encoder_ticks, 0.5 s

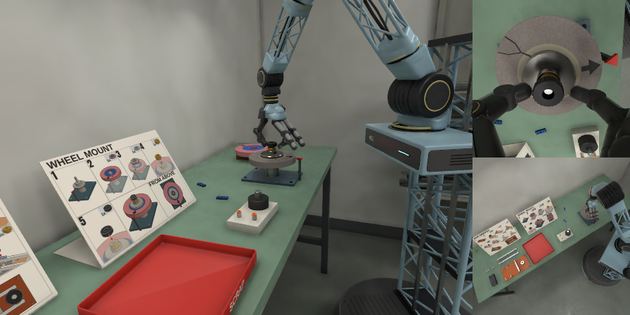R joints -13 32 -51 126 40 41 155, 501 -254 147, 0 1 -100, -74 67 1, 56, tips 0 -41 164, 30 124 157, 0 39 166, -30 124 157. Torso joints 555. Camera 636 943 439, 2 -96 -27, -100 0 -6
1904,2413,1462,3477,2504,2512,3816,56,0,-41,164,30,124,157,0,39,166,-30,124,157,555

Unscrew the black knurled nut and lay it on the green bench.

1905,2414,1464,3475,2496,2514,3808,39,0,-31,158,30,124,157,0,29,160,-30,124,157,555
